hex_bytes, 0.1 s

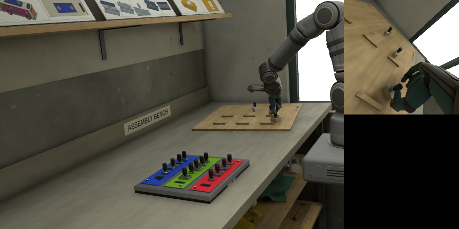R 387 387 1626, 1 100 2, 51 -3 86, 12, tips 14 22 90, 14 57 91, 6 36 62. Base. Camera 433, -2 21 98, 99 10 0

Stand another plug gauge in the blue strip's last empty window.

800800800800800800D84800800800800800800800800800800800800
